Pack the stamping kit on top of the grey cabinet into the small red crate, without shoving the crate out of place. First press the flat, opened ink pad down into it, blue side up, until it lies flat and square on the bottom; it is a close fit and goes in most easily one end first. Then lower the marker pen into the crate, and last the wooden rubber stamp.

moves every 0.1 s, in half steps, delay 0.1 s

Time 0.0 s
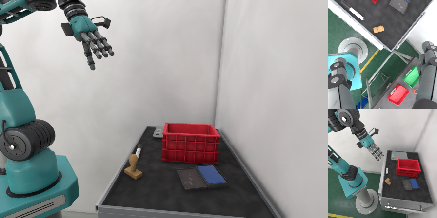C512 R450489386540592498561472426106t500436622i519562623m500562623r481562623

hold
R518504499504510500500t500503500i500496500m500496500r500496500
R548512498510524498500t500507500i500493500m500493500r500493500
R574520499516538497500t500510500i500491500m500491500r500491500
R590526498520548495500t500506501i500499500m500499500r500499500
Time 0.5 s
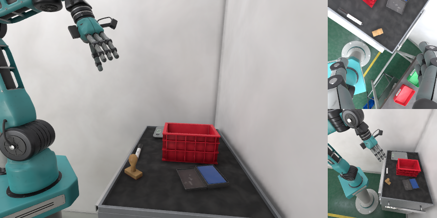C512 R459492386540591498547477415098t500443622i519555624m500555624r481555624

R600530497522554495500t500515503i500493502m500493502r500493502
R602534497522554495500t500499499i500498499m500498499r500498499
R600540497522552495500t500500498
R598544496524552495500t500498498i500501499m500501499r500501499
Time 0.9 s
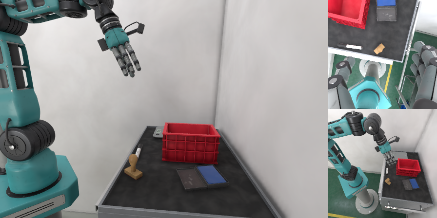C512 R484500385542590497504494400089t500447623i519551623m500551623r481551623

R594548496524552495500t500513501i500494501m500494501r500494501
R592550496522552495500t500499499i500499500m500499500r500499500
R592554498522552495500t500503500i500498500m500498500r500498500
R590556498524550495500t500495498i500502499m500502499r500502499
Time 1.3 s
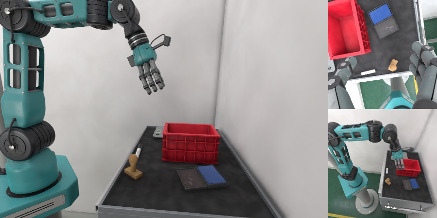C512 R505512384544590496465512407084t500451623i519549624m500549624r481549624

R586560496524550495500t500497499
R584564496524550495500
R582568498522548497500
R580570496522548497500
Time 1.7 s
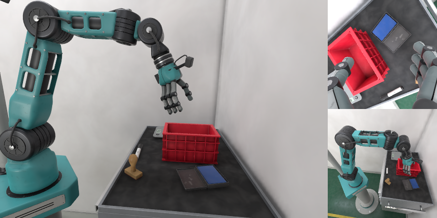C512 R523526382544590495435528430088t500448622i519551623m500551623r481551623

R578574498522548497500
R574576497522546497500
R572578497522546499500
R568580495522544499500
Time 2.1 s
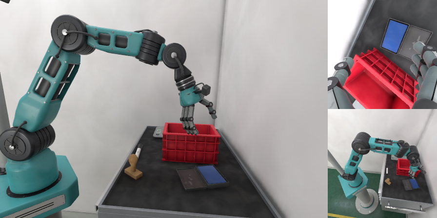C512 R539543381543590495416538463088t500448622i519551623m500551623r481551623

R558574497518538501500
R544558498514530501500
R528536501508518500500
hold
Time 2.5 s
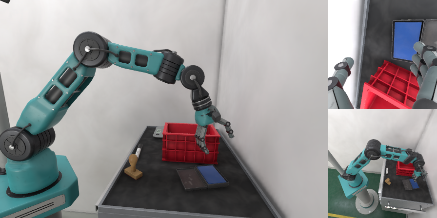C512 R548554381542591495410540482088t500448622i519551623m500551623r481551623

R502502500
hold
hold
R498508500500500504500
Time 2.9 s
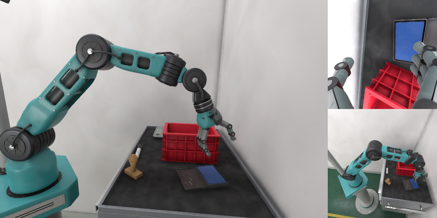C512 R548554381542591495410541483088t500448622i519551623m500551623r481551623

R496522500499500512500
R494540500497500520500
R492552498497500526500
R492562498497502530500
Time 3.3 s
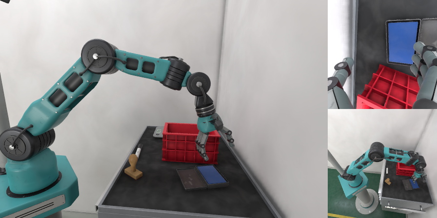C512 R546562381529595494406528482088t500448622i519551623m500551623r481551623

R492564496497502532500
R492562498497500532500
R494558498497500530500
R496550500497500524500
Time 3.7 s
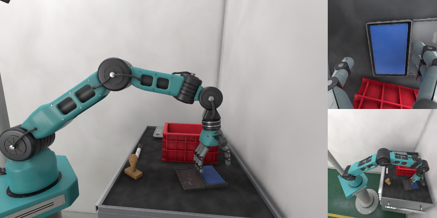C512 R544577380504600491402502483088t500448622i519551623m500551623r481551623

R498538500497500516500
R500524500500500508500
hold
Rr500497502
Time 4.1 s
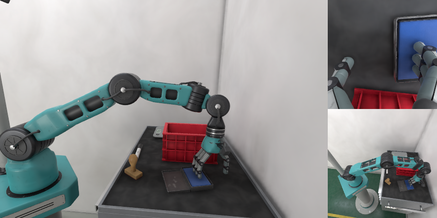C512 R544579380497600492402496483089t500448622i519551623m500552623r481554621

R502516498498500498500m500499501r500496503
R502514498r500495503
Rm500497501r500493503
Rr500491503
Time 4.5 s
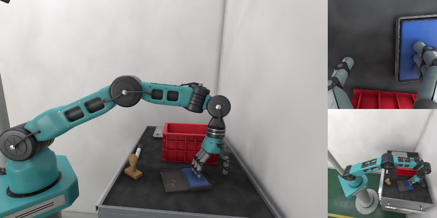C512 R543579380495600492402494483091t500448622i519551623m500553623r481556622

R504504496496500490500m500496501r500490503
R502488496497500482500m500495501r500489503
R494468496497500472500r500489503
R478450495497500468500m500499500r500490502
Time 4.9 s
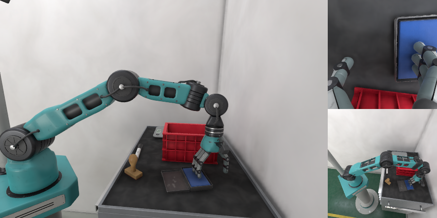C512 R542575380508599490402506483087t500448621i519551623m500549624r481547625

R454452492499500474500m500501500r500500499
R433478485r500504498
R433510485500498506500r500505498
R460540490501498522500r500504499
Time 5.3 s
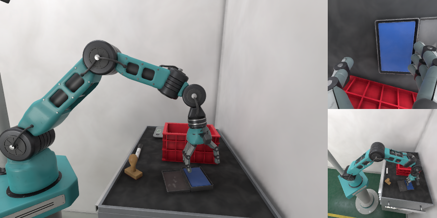C512 R531571377514598489402512482087t500448622i519551623m500550624r481549623

R486552495503500526500r500502500
R496546498501500522500
R500530500499500514500
hold
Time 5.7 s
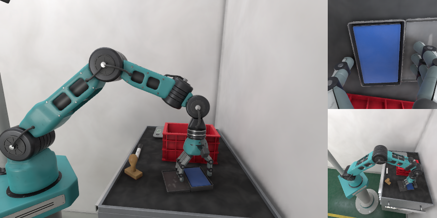C512 R529581377498600490402496482087t500448622i519551623m500550624r481551623

R500502500
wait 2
Rt500504500i500496500m500498499r500496500
Rt500507500i500493500m500495499r500493500
Rt500510500i500490500m500492499r500489500
Rt500506500i500489500m500490500r500487500
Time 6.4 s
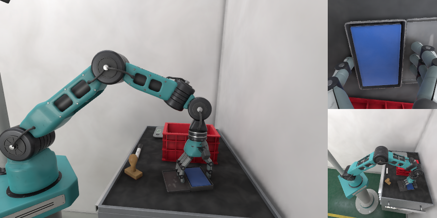C512 R529581377498600490402496482078t500452622i519545623m500545623r481547622

Rt500497500i500494500m500494500r500488500
Rt500495500i500494500m500494500r500493500
Ri500500501m500499500r500493501
Rt500507500i500497500m500497500r500497501
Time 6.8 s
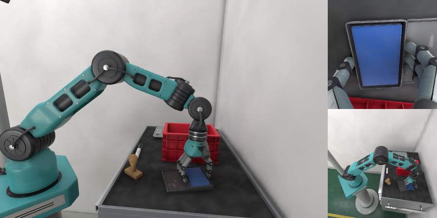C512 R529581377498600491402496482074t500450622i519538623m500539623r481539622

R500492500502500494500t500511501i500496500m500496501r500495501
R500472500503500486500t500511501i500495500m500495501r500494501
R498454500501496478500t500511500i500494500m500494500r500493500
R498444502499488474500t500511500i500492500m500493500
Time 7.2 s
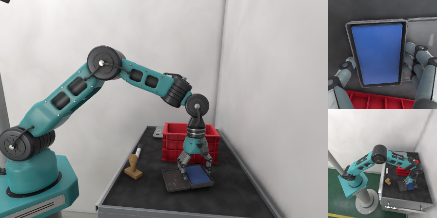C512 R529574377509599491402508480069t500454622i519537623m500537623r481537623

R498444504497480476500t500512500i500491500r500494500
R498454504493472482500t500513500i500491499m500492499r500493500
R498462504489468487500t500515500i500490499
R498466504488466491500
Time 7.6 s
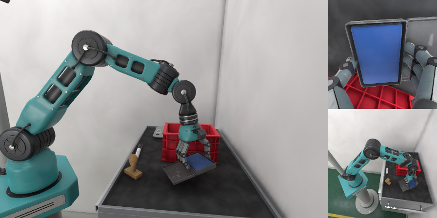C512 R529564378524596489411518458068t500454622i519537623m500536623r481536623

R498468504488466493500t500517499i500490499m500492499r500493499
R500470504488466493500
R500470506488466493500t500519499i500489499m500491499r500491499
R500470504488466491500
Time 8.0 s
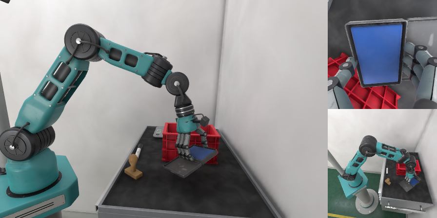C512 R529558379531594488423517438068t500454621i519537623m500537623r481536623

R498470504488466493500t500520499i500488499m500489499r500490499
R498472506488466493500
R498474508488466493500
R498474508488466493500
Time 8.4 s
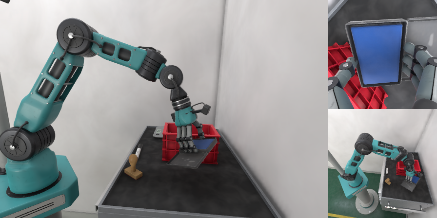C512 R528551380540591489446513417068t500454621i519537623m500537623r481536623

R498478510488466493500
R499480512488466493500
R499482514488466495500
R497484516488466495500
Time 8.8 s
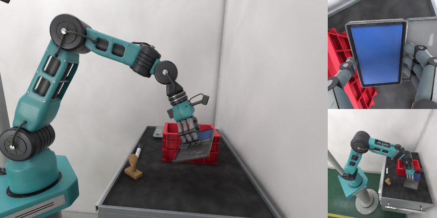C512 R528547383546588491470507405068t500454621i519537623m500537623r481536623

R497484518488466495500
R497486518488466495500
R497488518488466495500
R497490520488466495500
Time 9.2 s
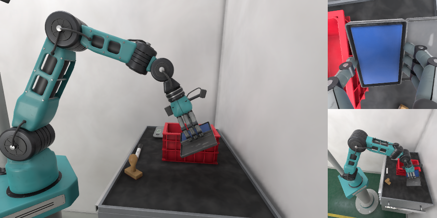C512 R528544386550586495492499400068t500454621i519537623m500537623r481536623

R497490520488466497500
R497492522488466497500
R497492522488466497500
R497492524488466497500
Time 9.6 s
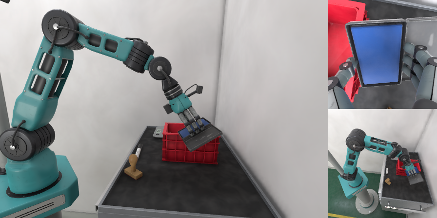C512 R527543391552585501518490402068t500454621i519537623m500537623r481536623

R497494524488466495500
R499494524488466495500
R499494524488466497500
R497496526488466497500
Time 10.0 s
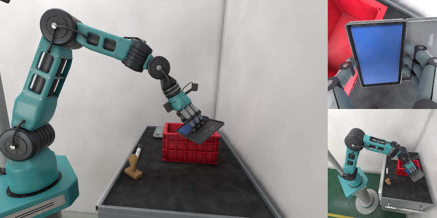C512 R527541397553584507545479413068t500454621i519537623m500537623r481536623

R497498526488466497500
R497498528488466497500
R497498528488466497500
R497498528488466497500
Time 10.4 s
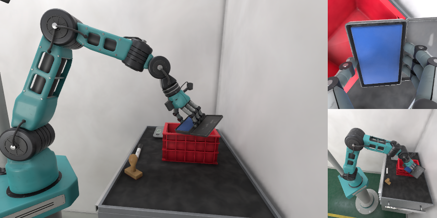C512 R526541403553584512563471428068t500454621i519537623m500537623r481536623

R499498528488466497500
R499498528488466497500
R497500528488466497500
R497500530486466497500
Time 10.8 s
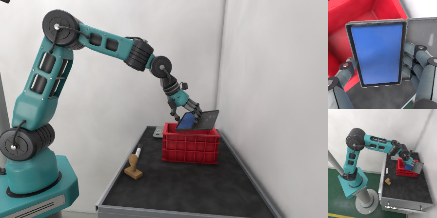C512 R526541409550585518579464450068t500454621i519537623m500537623r481536623

R497500532486466497500
R497500530488466499500
R497500528488466499500
R499502530488466497500
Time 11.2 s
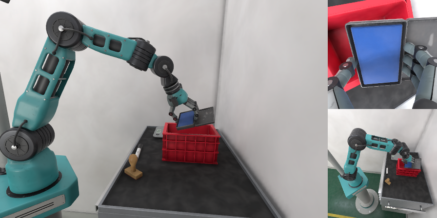C512 R525541416546586522588459475068t500454621i519537623m500537623r481536623

R499502526490472498500
R499500520492480500500
R499500512496488500500
R500500504498494500500
